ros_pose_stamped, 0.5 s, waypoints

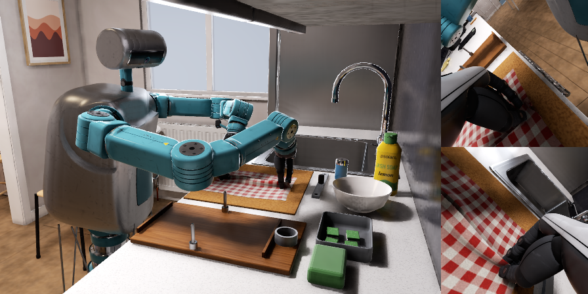R 596 -91 931, 1 0 -100, 33 94 0, 0, tips 16 30 124, 21 44 123, 4 44 124. L 417 -29 931, 0 -1 -100, 33 94 -1, 0, tips 18 -43 123, 21 -65 124, 5 -48 126. Base. Camera 479 -1145 1322, -7 96 -26, 100 7 -1
right_pose: {position: {x: 0.5965, y: -0.0912, z: 0.9308}, orientation: {x: 0.170, y: 0.985, z: -0.001, w: 0.003}}
right_gripper: {position: 0.0000}
right_thumb: {thumb_x: 0.0157, thumb_y: 0.0298, thumb_z: 0.1245}
right_index: {index_x: 0.0211, index_y: 0.0438, index_z: 0.1233}
right_middle: {middle_x: 0.0040, middle_y: 0.0440, middle_z: 0.1239}
left_pose: {position: {x: 0.4166, y: -0.0285, z: 0.9311}, orientation: {x: 0.167, y: 0.986, z: -0.003, w: 0.002}}
left_gripper: {position: 0.0000}
left_thumb: {thumb_x: 0.0176, thumb_y: -0.0434, thumb_z: 0.1231}
left_index: {index_x: 0.0209, index_y: -0.0653, index_z: 0.1242}
left_middle: {middle_x: 0.0047, middle_y: -0.0476, middle_z: 0.1256}
base: {forward: 0.0000, left: 0.0000, turn_left: 0.000}

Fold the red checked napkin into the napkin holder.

right_pose: {position: {x: 0.5970, y: -0.0903, z: 0.9399}, orientation: {x: 0.170, y: 0.986, z: 0.001, w: 0.003}}
right_thumb: {thumb_x: 0.0156, thumb_y: 0.0404, thumb_z: 0.1220}
right_index: {index_x: 0.0205, index_y: 0.0406, index_z: 0.1218}
right_middle: {middle_x: 0.0042, middle_y: 0.0433, middle_z: 0.1231}
left_pose: {position: {x: 0.4161, y: -0.0282, z: 0.9414}, orientation: {x: 0.167, y: 0.986, z: -0.003, w: 0.000}}
left_thumb: {thumb_x: 0.0162, thumb_y: -0.0504, thumb_z: 0.1207}
left_index: {index_x: 0.0209, index_y: -0.0645, index_z: 0.1242}
left_middle: {middle_x: 0.0044, middle_y: -0.0437, middle_z: 0.1237}
base: {forward: -0.0001, left: 0.0002, turn_left: 0.000}
